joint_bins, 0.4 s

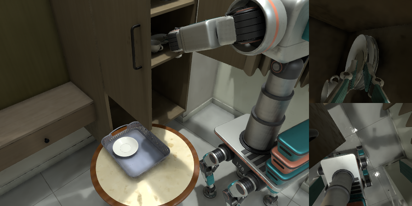R joints 106 51 -88 139 -109 112 -128, 330 -218 1110, 0 0 -100, 0 -100 0, 144. L joints 63 15 -89 59 7 -50 28, 844 128 894, 92 -3 -39, -39 -21 -90, 15. Torso joints 365. Camera -497 954 1588, 68 -37 -63, -48 -88 0

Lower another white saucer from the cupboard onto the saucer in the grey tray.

128 128 128 128 128 128 128 255 139 129 112 129 145 131 90 27 128
